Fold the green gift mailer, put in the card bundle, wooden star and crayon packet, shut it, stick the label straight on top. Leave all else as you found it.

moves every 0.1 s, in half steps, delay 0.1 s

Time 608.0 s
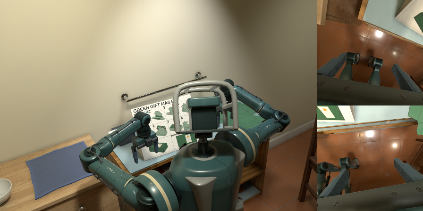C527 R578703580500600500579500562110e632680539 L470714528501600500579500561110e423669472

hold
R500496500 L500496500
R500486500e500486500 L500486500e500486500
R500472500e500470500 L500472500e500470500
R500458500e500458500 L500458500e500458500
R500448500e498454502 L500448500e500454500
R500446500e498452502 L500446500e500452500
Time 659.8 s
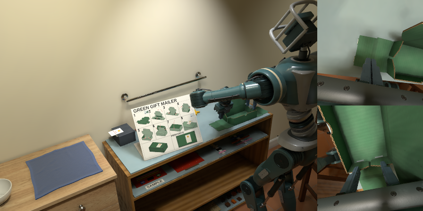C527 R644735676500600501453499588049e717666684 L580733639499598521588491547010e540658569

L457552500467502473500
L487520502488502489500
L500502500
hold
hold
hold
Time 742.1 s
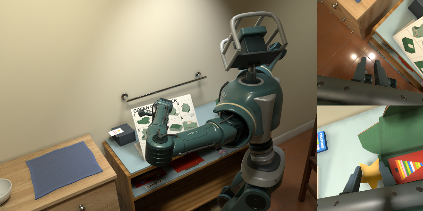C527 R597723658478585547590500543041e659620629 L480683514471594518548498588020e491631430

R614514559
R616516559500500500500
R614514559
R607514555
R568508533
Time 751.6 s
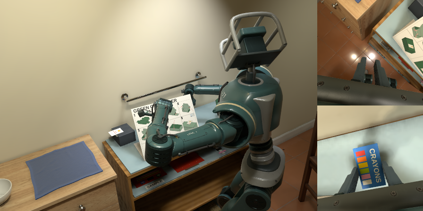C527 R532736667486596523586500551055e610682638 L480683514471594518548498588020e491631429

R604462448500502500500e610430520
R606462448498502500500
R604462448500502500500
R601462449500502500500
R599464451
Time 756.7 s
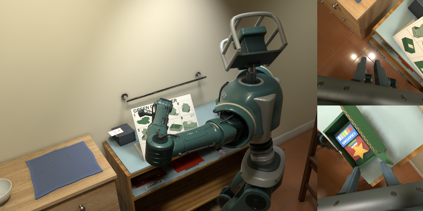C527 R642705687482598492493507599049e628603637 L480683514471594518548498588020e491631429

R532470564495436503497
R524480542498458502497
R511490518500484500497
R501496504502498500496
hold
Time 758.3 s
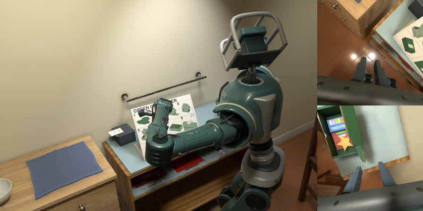C527 R643699705476597500459490590040e636614640 L480683514471594518548498588020e491631430

R470482548534510518500e529486482
R471476552536512518500e533488481
R473470552537514520500e536490479
R478466551537518520500e536490477
R480462549535522520500e538492476
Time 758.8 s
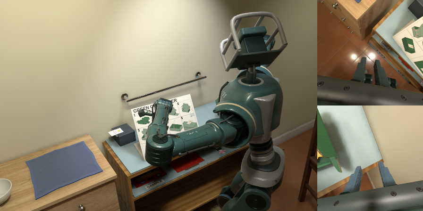C527 R635694719462585535473453584040e645610634 L480683514471594518548498588020e491631430

R487460546535526520500e541496474
R493460541534528518500e543500472
R501462535532530517500
R507462530528532517500
R513468522521534518500
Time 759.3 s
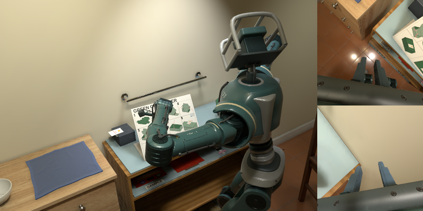C527 R633684729462566565499429571040e654610629 L480683514471594518548498588020e491631429

R516472515518536515500
R521476507514536512500
R532480503513536506500
R543484499510536500500e541532474
R554490492506534491500e539534474
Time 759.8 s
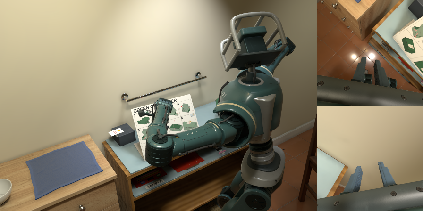C527 R638678732479550584527420554040e665615621 L480683514471594518548498588020e491631429

R565498486497532483500e532532477
R571506477489530478500e530532476
R566518468483524477500e526532480
R559524463479518478500e524532479
R549530459475514480500e519532483
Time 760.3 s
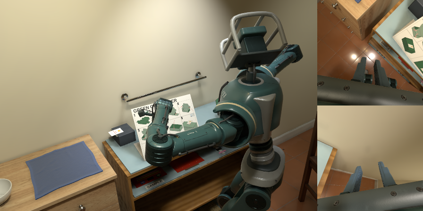C527 R655679726512555582529419551040e674625614 L480683514471594518548498588020e491631429

R539530458473510481500e517530484
R529530458472506485500e512526490
R520526461473502490500e509522491
R512524465477500492500e507520493
R506518473483498495500e505516497
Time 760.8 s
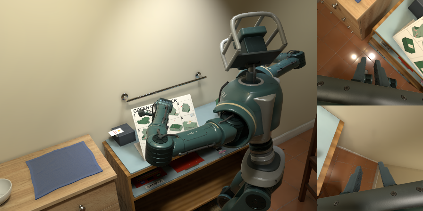C527 R663685716524570568523428566040e677631611 L480683514471594518548498588020e491631429

R505514481488498498500e505512495
R504508490494500499500
R501504496
hold
hold
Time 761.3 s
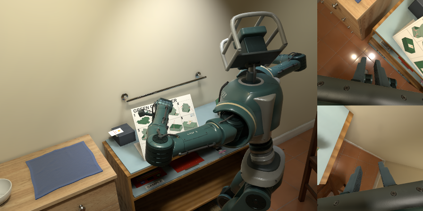C527 R664689712525575561520434573040e678633610 L480683514471594518548498588020e491631430

hold
R498500500
R494500499 B499499499
R488500500 B499497498
R484500499500498500500 B498496496
R480500499 B498495495
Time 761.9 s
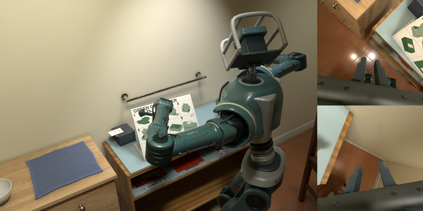C527 R664689712525575561521434572040e679633611 L481683515471594518548498588020e492631431

R474500496500496500500 B498494495
R468500495 B497493494
R464500495500496500500 B496492493
R460500494 B496490491
R458500494500496500500 B496489490
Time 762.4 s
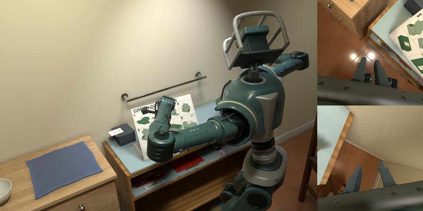C527 R663688712525575561520434573040e683633612 L484683520471594519550498587020e493631434

R450502496 B495488490
R449500492498496500500 B495488489
R447500490500494500500e492508513 B495487488
R443500492500494500500 B494486487
R438500492500494500500 B494486487
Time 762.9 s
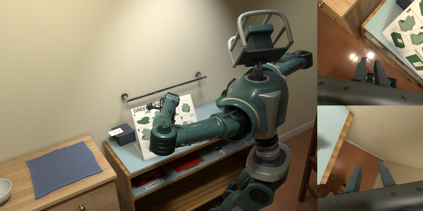C527 R663688712525575561520434573040e689633616 L489683529472594520554498584020e495631443

R437500490500494500500 B494485487
R435500489500494500500 B494485487
R432500491 B493484486
R434502490500494500500 B493484485
R432500489500494500500 B493483485
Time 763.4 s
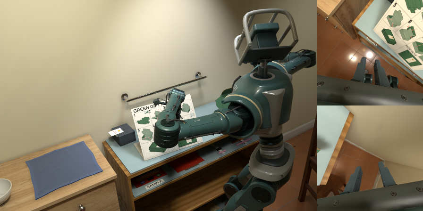C527 R663688712525575561520434573040e699634624 L498683540473594521558498581020e499631455

R432500490500494502500 B493484485
R430500490500494502500 B493484486
R432500489500494500500 B493484486
R434500490500494500500 B493484486
R436502490500494500500 B493484486
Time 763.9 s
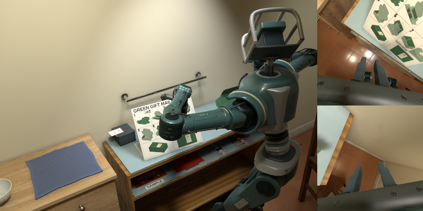C527 R663688712525575561520434573040e707635632 L507683551474594523562498578020e503631466

R438500491500494500500 B494485486
R438500492500494500500 B494486487
R442500492 B494486487
R444500491500496500500 B494486488
R449500491500494500500 B495487489
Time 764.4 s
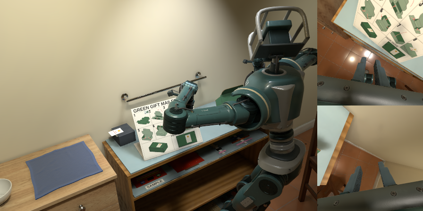C527 R663688712525575561520434573040e713638640 L515683560475594524566498575020e507631475

R451500493 B495489490
R453500493500496500500 B496490490
R459500493500496500500 B496490491
R465500495 B496491492
R470500497500498500500 B497492493
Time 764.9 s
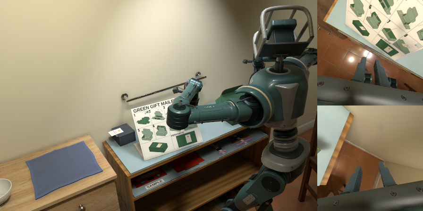C527 R663688712525575561520434573040e715639644 L521683566476594525568498573020e510631481

R473500495500498500500 B497494494
R477500496 B498495496
R484500498500498500500 B498496497
R490500499 B499497498
R492500499
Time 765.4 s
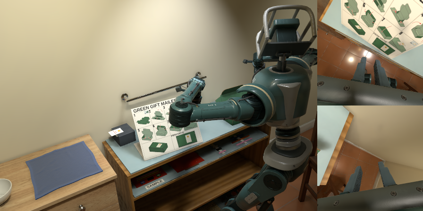C527 R663689712525575561520434573040e717641648 L524683569476594525570498572020e512631485

R502500496 B500499499
hold
R500500496 B500498498
R489500495 B500496497
R481500492500498500500 B500494495
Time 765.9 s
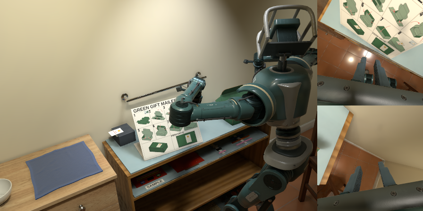C527 R664688712526575561520434572040e718641648 L525683570477594525570498571020e513631486

R477500493 B500493494
R475500491500496500500 B501492493
R470500488 B501491492
R466502486500496500500 B500490491
R462502487498496500500 B500489491
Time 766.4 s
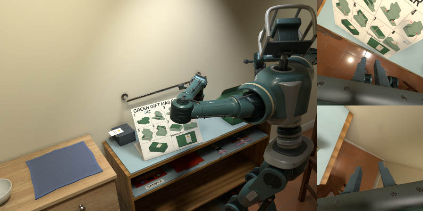C527 R664688712525575561520434572040e720641651 L528683576477594526572498570020e514631491

R459500484500496500500 B500488490
R457500484500496500500 B501487489
R455500483500496500500 B501486488
R450500482500494500500e469504521 B501485487
R448500481500494500500e466498524 B500484487
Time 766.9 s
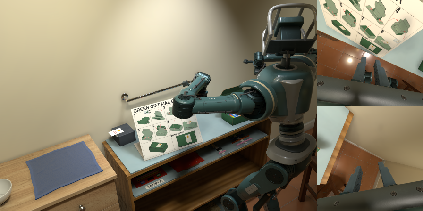C527 R664688712525575561520434573040e722644660 L535683586478594527575498566020e517631503

R447500479500494500500 B500484486
R445500478500494500500 B500483486
R442500477 B501483485
R444502478500494500500 B501483486
R441500477500494500500 B501482485
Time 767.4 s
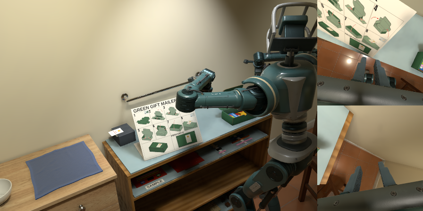C527 R664688712526575561521434572040e724644666 L543683596480594528578498563020e520631513

R441500477500494502500 B500482485
R443500477499494502500 B500482485
R442500478498494501500 B500482485
R442500479500494500500 B501483485
R444500479500494500500 B501483486
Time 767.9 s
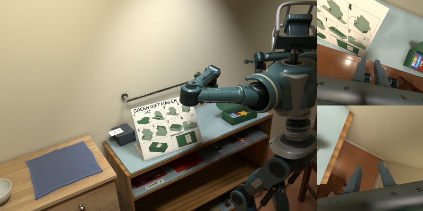C527 R664688712525576561521435573040e725647674 L552683608481594529581498559020e525631526

R446500479500494500500 B501484486
R447500479500494500500 B500484487
R449500479e450498514 B500485487
R451500480500496500500 B500485487
R454500484500496500500 B501486488
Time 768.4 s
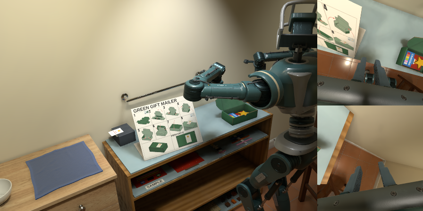C527 R664688711526575561521434572040e725648682 L562683619483594530584498554020e531631539

R456502484500494500500 B501487489
R460502485 B501488490
R465500485500496500500 B500489490
R467500487 B500490491
R472500489500496500500 B500491493
